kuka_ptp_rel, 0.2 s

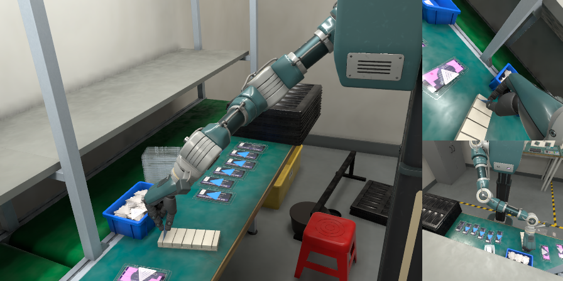R joints 49 -17 -92 63 14 -71 77, 449 309 44, -1 -1 -100, 96 27 -1, 0, tips 15 39 125, 17 53 126, 6 43 74, -9 40 66, -21 39 60. Torso joints 753. Base. Camera 9 900 598, 41 -81 -42, -90 -42 -6

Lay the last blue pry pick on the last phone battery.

PTP_REL {A1 0.04, A2 0.05, A3 0.04, A4 0.14, A5 0.02, A6 -0.10, A7 -0.02}
GRIP(0.6)
SET_thumb({thumb_x 1.4, thumb_y 3.7, thumb_z -2.5})
SET_index({index_x 0.6, index_y -6.2, index_z -2.9})
SET_middle({middle_x 0.6, middle_y -0.1, middle_z -3.0})
SET_ring({ring_x -1.0, ring_y 0.0, ring_z -3.1})
SET_little({little_x -0.1, little_y 0.0, little_z -3.1})
